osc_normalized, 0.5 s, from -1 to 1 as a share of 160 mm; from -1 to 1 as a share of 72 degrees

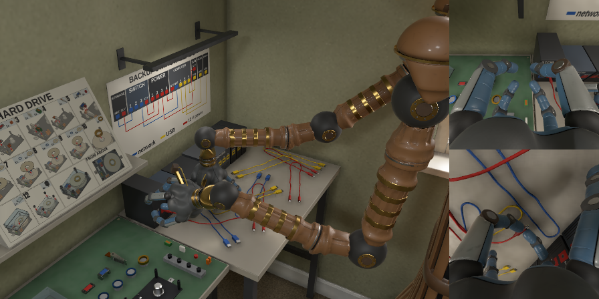R 739 109 21, -3 -6 -100, 91 -41 0, 5, tips 0 -14 161, 138 0 164, 0 10 160, -126 0 172. L 771 375 170, 90 -1 -44, 31 -71 64, 42, tips 0 31 179, 31 0 179, 0 -31 179, -31 0 179. Base. Camera -9 1240 1011, 45 -74 -49, -85 -52 0

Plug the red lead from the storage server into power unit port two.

[-0.018, -0.018, 0.110, -0.003, -0.001, -0.021, 1.00, 0.000, -0.006, 0.006, -0.079, 0.001, 0.052, 0.000, 0.015, 0.015, 0.047, 0.000, 0.020, -0.003, -0.001, 0.003, 0.000, 0.000, 0.000, 0.57, 0.000, 0.000, 0.000, 0.000, 0.000, 0.000, 0.000, 0.000, 0.000, 0.000, 0.000, 0.000, 0.000, 0.000, 0.000]
